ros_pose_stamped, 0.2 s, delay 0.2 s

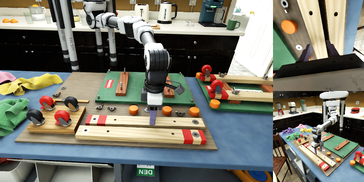R 934 -86 854, 0 0 -100, 82 -57 0, 52. Base. Camera 1288 -400 1263, -70 47 -54, 55 83 2
pose: {position: {x: 0.9340, y: -0.0860, z: 0.8542}, orientation: {x: 0.887, y: 0.462, z: 0.000, w: 0.002}}
gripper: {position: 0.0523}
base: {forward: 0.0000, left: 0.0000, turn_left: 0.000}

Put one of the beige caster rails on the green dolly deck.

pose: {position: {x: 0.9343, y: -0.0868, z: 0.8261}, orientation: {x: 0.887, y: 0.462, z: 0.000, w: 0.002}}
